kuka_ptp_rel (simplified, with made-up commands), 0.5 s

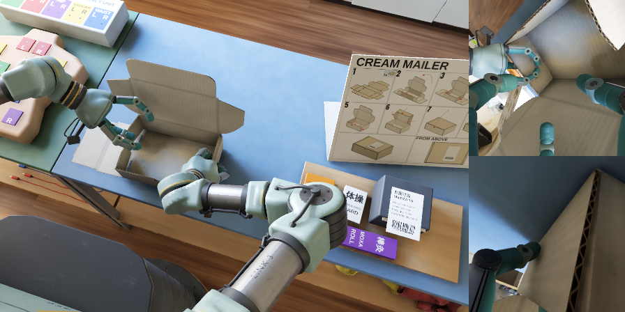R joints 70 29 -113 116 49 -97 49, 499 -122 35, 63 -4 -78, 6 100 0, 8, tips 0 -16 146, 10 5 144, -8 6 144. L joints 53 40 -63 99 116 -68 -29, 488 59 135, 1 -75 -66, -1 66 -75, 73, tips 0 45 147, 39 -22 147, -39 -22 147. Torso joints 347. Base. Camera 166 -278 921, 39 11 -92, 29 -96 1

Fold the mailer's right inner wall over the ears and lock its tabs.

R: PTP_REL {A1 0.02, A2 0.32, A3 -0.03, A4 0.37, A5 -0.06, A6 -0.10, A7 0.04}
R: GRIP(0.0)
R: SET_thumb({thumb_x 0.0, thumb_y -0.4, thumb_z 0.3})
R: SET_index({index_x 0.6, index_y -0.7, index_z -0.5})
R: SET_middle({middle_x -0.7, middle_y -0.3, middle_z 0.0})
L: PTP_REL {A1 0.07, A2 -0.08, A3 -0.03, A4 0.00, A5 -0.05, A6 0.00, A7 0.12}
L: GRIP(73.4)
